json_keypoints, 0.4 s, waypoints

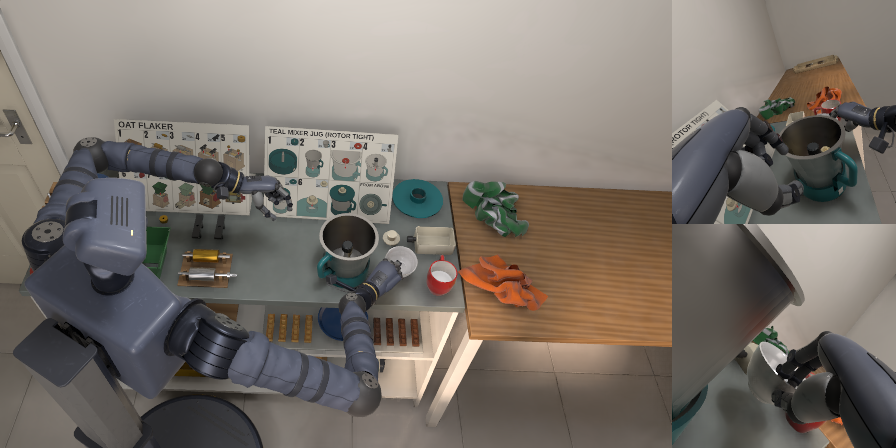R 644 -370 84, 65 -12 -75, 74 -14 66, 0, tips 15 41 124, 23 56 125, 4 55 126, -10 43 56, -22 42 51. L 535 -59 273, 3 -53 -85, -74 56 -37, 20, tips 15 -22 124, 15 -72 125, 6 -43 74, -10 -40 66, -21 -39 60. Base. Camera -274 -640 1460, 56 28 -78, 50 -86 5
{"right": {"points": [566.5, -355.7, 174.9, 636.6, -368.1, 77.8, 651.4, -370.9, 90.9], "thumb": [14.7, 41.3, 123.5], "index": [23.4, 55.7, 125.1], "middle": [3.9, 55.2, 125.6], "ring": [-10.0, 43.2, 56.1], "little": [-21.9, 41.7, 51.1]}, "left": {"points": [531.7, 4.9, 374.5, 519.9, -47.4, 265.3, 549.7, -70.1, 280.4], "thumb": [14.8, -22.3, 124.4], "index": [15.2, -71.8, 125.2], "middle": [6.4, -43.4, 74.0], "ring": [-10.2, -40.0, 65.7], "little": [-21.1, -38.9, 59.5]}, "base": [0.0, 0.0, 0.000]}

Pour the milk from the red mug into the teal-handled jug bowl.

{"right": {"points": [565.8, -355.1, 135.9, 636.1, -367.6, 39.0, 651.0, -370.5, 52.3], "thumb": [17.8, 61.4, 114.5], "index": [21.5, 45.4, 121.1], "middle": [5.4, 44.0, 119.5], "ring": [-10.1, 43.4, 56.0], "little": [-21.5, 41.7, 51.0]}, "left": {"points": [531.3, 5.3, 374.5, 519.5, -47.1, 265.3, 549.3, -69.8, 280.4], "index": [15.1, -71.5, 125.1], "middle": [6.2, -43.9, 73.5], "ring": [-10.2, -39.9, 65.8], "little": [-21.6, -38.7, 59.6]}}
